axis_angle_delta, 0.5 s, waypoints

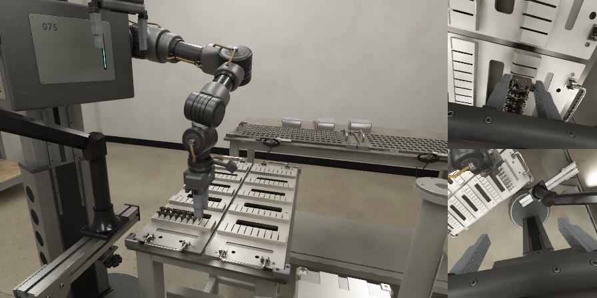R 317 20 501, 0 0 -100, 0 -100 0, 110. L 478 120 65, 0 0 -100, 36 -93 0, 39. Base. Camera 964 -421 479, -57 76 -31, 79 61 2

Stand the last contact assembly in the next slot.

right position: 0.0 0.0 0.0
left position: -0.1 0.0 -0.5; rotation: -0.34 -0.09 0.94 0.7; gripper: 0.0
base: 0.0 0.0 0.0
